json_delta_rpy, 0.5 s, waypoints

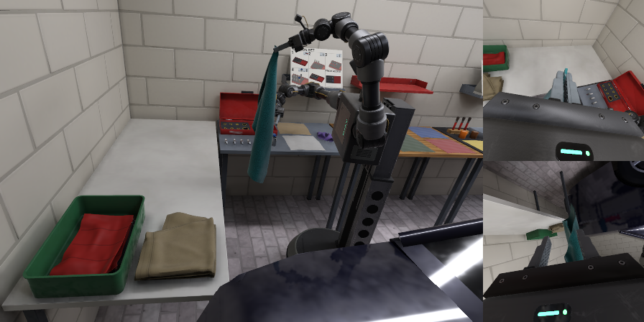R 496 -243 1026, 14 84 -53, -99 17 0, 50. L 525 87 1491, 87 -15 -47, -17 -99 -1, 4. Base. Camera 530 1471 1626, 7 -88 -46, -99 -12 7

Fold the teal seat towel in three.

{"right": {"position": {"x": -1.8, "y": -2.0, "z": 0.8}, "rotation": {"roll": 0.0, "pitch": -0.1, "yaw": 0.0}}, "left": {"position": {"x": -1.2, "y": -2.0, "z": 0.3}, "rotation": {"roll": 0.0, "pitch": -0.1, "yaw": 0.2}, "grip": 0.03}, "base": {"forward": 3.5, "left": 0.2, "turn_left": 4.4}}
